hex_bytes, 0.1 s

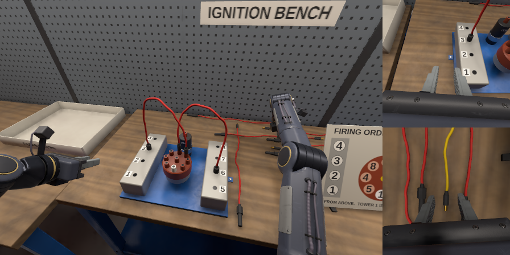R 450 518 588, 34 94 -2, -5 0 -100, 43. L -322 386 338, 19 64 74, 97 0 -24, 28. Base. Camera 1434, 0 60 80, 100 0 0

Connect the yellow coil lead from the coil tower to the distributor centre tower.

7F57F981D7FA80080D9CC800800800800800800BE4800800800
